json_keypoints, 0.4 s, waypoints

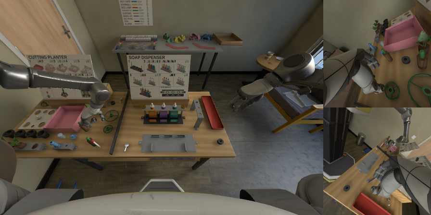R 473 -384 274, 0 0 -100, -10 99 0, 28, tips 15 29 134, 25 72 135, 7 73 135, -11 43 71. L 496 410 110, -1 0 -100, 50 -87 0, 59, tips 12 -13 134, 25 -88 136, 7 -89 135, -11 -44 71. Base. Head 0 50. Camera 132 -1 685, 64 0 -77, 0 -100 0
{"right": {"points": [472.4, -384.5, 393.5, 475.3, -408.0, 273.5, 470.4, -360.3, 273.6], "thumb": [14.9, 28.6, 134.2], "index": [25.3, 72.5, 135.5], "middle": [6.8, 73.0, 135.4], "ring": [-10.8, 43.3, 71.3]}, "left": {"points": [496.3, 410.3, 230.3, 515.6, 375.6, 110.4, 475.9, 444.0, 110.3], "thumb": [12.5, -13.3, 134.1], "index": [25.4, -88.4, 135.6], "middle": [7.0, -88.8, 135.4], "ring": [-10.6, -43.6, 71.1]}, "base": [0.0, 0.0, 0.000], "head": [0.001, 0.874]}

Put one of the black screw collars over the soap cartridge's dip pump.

{"right": {"points": [473.6, -384.7, 392.9, 476.4, -408.2, 272.8, 471.5, -360.4, 273.0], "thumb": [14.8, 28.5, 134.2], "index": [25.3, 72.8, 135.5], "middle": [6.8, 72.8, 135.4], "ring": [-10.8, 43.6, 71.2]}, "left": {"points": [497.5, 410.3, 229.8, 516.7, 375.4, 109.8, 476.8, 444.1, 109.8], "thumb": [12.7, -13.1, 134.1], "index": [25.4, -88.6, 135.6], "middle": [7.0, -89.0, 135.4], "ring": [-10.6, -43.6, 71.2]}, "base": [45.7, -1.1, 0.002], "head": [0.002, 0.873]}
